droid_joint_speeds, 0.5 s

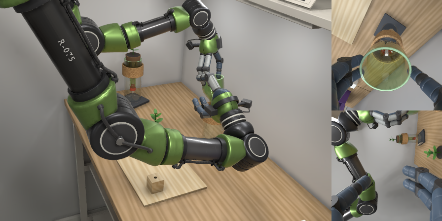R joints 5 17 58 125 -104 78, 545 -33 347, 1 100 -5, 5 -5 -100, 50, tips 0 -34 145, 12 33 147, -12 33 147. L joints -6 27 79 -12 -68 -138, 705 146 286, 8 -24 -97, 87 49 -4, 67, tips 0 41 145, 12 -43 146, -12 -43 146. Torso joints 842. Camera 47 -803 778, 40 78 -48, 90 -43 5

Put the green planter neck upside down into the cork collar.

[0.00, 0.00, 0.00, 0.00, 0.00, 0.00, 0.61, 0.000, 0.000, 0.000, 0.000, 0.000, 0.000, 0.000, 0.000, 0.000, -0.12, 0.19, -0.58, -0.28, 0.17, 0.18, 0.58, 0.000, 0.000, 0.000, 0.000, 0.000, 0.000, 0.000, 0.000, 0.000, 0.000]
